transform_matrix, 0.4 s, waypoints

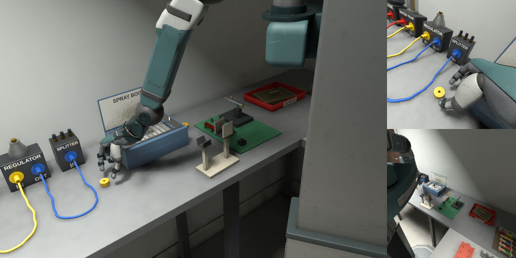R -49 652 42, -37 14 -92, 36 93 0, 25, tips 15 19 124, 15 75 125, 7 44 74. Camera -653 119 590, 80 33 -49, 35 -93 -7
matrix: -0.857 0.359 -0.371 -0.049 0.330 0.933 0.141 0.652 0.396 -0.001 -0.918 0.042; gripper: 0.025; thumb: 0.015 0.019 0.124; index: 0.015 0.075 0.125; middle: 0.007 0.044 0.074

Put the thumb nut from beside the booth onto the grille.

matrix: -0.864 0.339 -0.373 -0.064 0.312 0.941 0.131 0.657 0.395 -0.003 -0.919 0.017; gripper: 0.020; thumb: 0.015 0.021 0.124; index: 0.015 0.071 0.125; middle: 0.006 0.044 0.074
